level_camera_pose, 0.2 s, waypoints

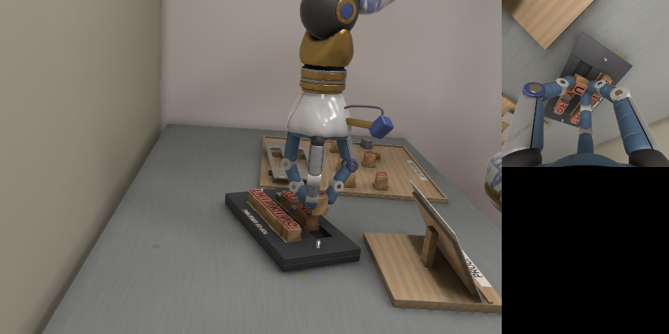R 104 272 690, 1 100 -4, -93 0 -38, 15, tips 0 -26 146, 8 5 147, -8 5 146. Base. Camera 347, 2 32 95, 100 -6 0
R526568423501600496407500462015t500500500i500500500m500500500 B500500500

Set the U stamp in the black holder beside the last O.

R526571423502600495407500462000t500507498i497495497m502496498
